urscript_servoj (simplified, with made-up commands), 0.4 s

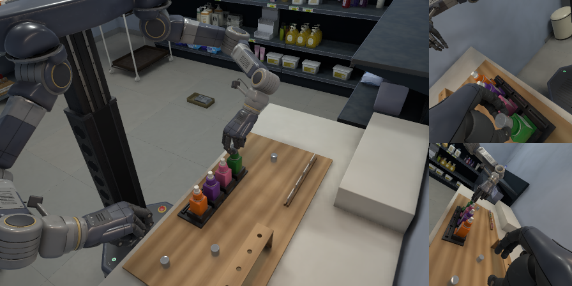R joints 75 62 -65 72 111 -91 -77, 465 -347 230, 12 32 -94, 32 88 34, 36, tips 15 22 124, 24 72 125, 6 72 125, -10 40 66, -22 40 59. L joints 43 69 -91 80 106 -74 -74, 449 110 137, -2 0 -100, 27 96 0, 15, tips 16 -31 124, 24 -61 125, 5 -60 124, -10 -43 56, -22 -42 51. Torso joints 684. Base. Camera 859 -578 803, -45 63 -63, 84 55 -5
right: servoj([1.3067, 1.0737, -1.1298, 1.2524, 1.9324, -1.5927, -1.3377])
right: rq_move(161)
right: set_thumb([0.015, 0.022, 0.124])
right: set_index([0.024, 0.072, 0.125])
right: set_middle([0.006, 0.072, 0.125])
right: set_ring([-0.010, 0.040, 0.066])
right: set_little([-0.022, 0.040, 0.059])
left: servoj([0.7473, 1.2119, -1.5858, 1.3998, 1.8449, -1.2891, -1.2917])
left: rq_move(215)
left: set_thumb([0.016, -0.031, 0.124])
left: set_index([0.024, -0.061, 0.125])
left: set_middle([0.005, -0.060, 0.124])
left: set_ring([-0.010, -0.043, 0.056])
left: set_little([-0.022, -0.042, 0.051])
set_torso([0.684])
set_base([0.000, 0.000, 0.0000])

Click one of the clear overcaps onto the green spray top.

right: servoj([1.3103, 1.0740, -1.1294, 1.2579, 1.9326, -1.5937, -1.3354])
right: set_little([-0.021, 0.040, 0.059])
left: servoj([0.7516, 1.2216, -1.5757, 1.4147, 1.8457, -1.2983, -1.2759])
left: rq_move(254)
left: set_thumb([0.018, -0.056, 0.115])
left: set_index([0.022, -0.049, 0.121])
left: set_middle([0.005, -0.048, 0.120])
left: set_little([-0.021, -0.042, 0.052])
set_base([0.000, 0.000, -0.0004])
